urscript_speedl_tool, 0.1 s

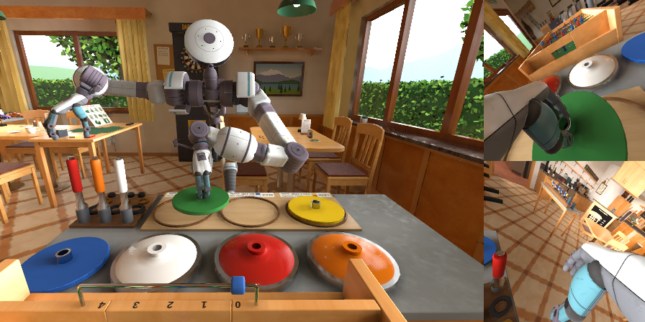R -707 179 947, 0 100 0, -81 0 -59, 84, tips 21 6 153, 30 110 154, 6 110 154. L -162 395 857, 1 100 0, -35 0 94, 28, tips 21 -31 153, 31 -81 155, 6 -77 154. Base. Camera 505, 0 29 96, 100 -1 0

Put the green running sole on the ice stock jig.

speedl(in_tool([0.000, 0.000, 0.000, 0.00, 0.00, 0.00]), a=5) # right
rq_move(76) # right
set_thumb([0.000, 0.000, 0.000]) # right
set_index([0.000, 0.000, 0.000]) # right
set_middle([0.000, 0.000, 0.000]) # right
speedl(in_tool([0.143, 0.097, 0.044, 0.00, 0.00, 0.00]), a=5) # left
rq_move(227) # left
set_thumb([0.000, 0.000, 0.000]) # left
set_index([0.000, 0.000, 0.000]) # left
set_middle([0.000, 0.000, 0.000]) # left
set_base([0.000, 0.000, 0.00])
